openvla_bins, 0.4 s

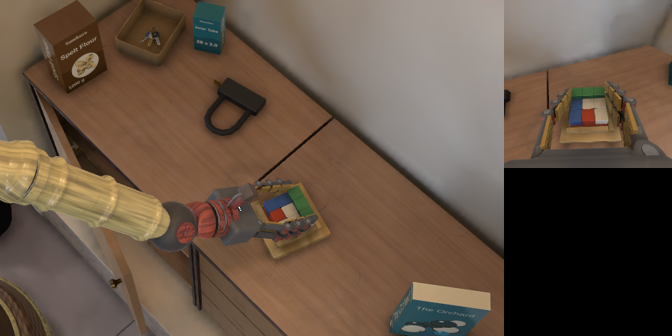R 78 69 1376, 75 -10 65, 44 80 -40, 73. Base. Camera 1305, 4 -49 -87

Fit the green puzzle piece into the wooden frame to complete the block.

127 131 135 125 130 128 129 128 128 128
